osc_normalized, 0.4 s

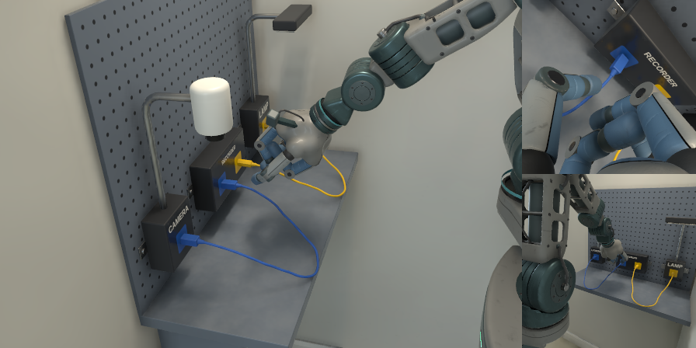R 592 -85 960, 71 7 -70, 9 -100 0, 30, tips 0 -24 157, -14 0 131, 0 24 157, 23 0 97. Base. Camera 208 717 1464, 38 -78 -50, -91 -40 -7

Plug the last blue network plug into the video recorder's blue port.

[-0.373, -0.034, 0.261, 0.000, 0.000, 0.000, 0.63, 0.000, 0.000, 0.000, 0.000, 0.000, 0.000, 0.000, 0.000, 0.000, 0.000, 0.000, 0.000, 0.000, 0.000, 0.000]
